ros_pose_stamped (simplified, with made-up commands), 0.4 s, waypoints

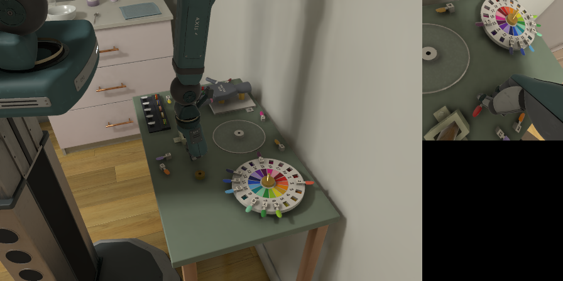R 351 121 824, -28 53 -80, 37 -71 -60, 0, tips 45 49 118, 21 47 121, 5 34 82. Base. Camera 393 -664 1517, 2 77 -64, 100 -4 -2
pose: {position: {x: 0.3510, y: 0.1215, z: 0.8241}, orientation: {x: -0.920, y: -0.229, z: 0.076, w: 0.308}}
gripper: {position: 0.0000}
thumb: {thumb_x: 0.0452, thumb_y: 0.0486, thumb_z: 0.1179}
index: {index_x: 0.0206, index_y: 0.0474, index_z: 0.1211}
middle: {middle_x: 0.0052, middle_y: 0.0335, middle_z: 0.0824}
base: {forward: 0.0000, left: 0.0000, turn_left: 0.000}

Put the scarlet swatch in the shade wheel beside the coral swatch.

pose: {position: {x: 0.4063, y: 0.1002, z: 0.8615}, orientation: {x: -0.948, y: -0.041, z: 0.013, w: 0.317}}
thumb: {thumb_x: 0.0435, thumb_y: 0.0501, thumb_z: 0.1178}
index: {index_x: 0.0205, index_y: 0.0466, index_z: 0.1208}
middle: {middle_x: 0.0052, middle_y: 0.0336, middle_z: 0.0825}
